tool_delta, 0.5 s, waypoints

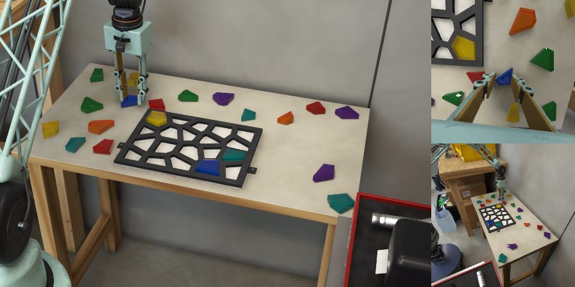R -236 1049 1646, 0 100 0, -94 0 34, 47. Camera 1935, 1 60 80, 100 -2 0

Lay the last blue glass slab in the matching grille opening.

R506487464500500512486
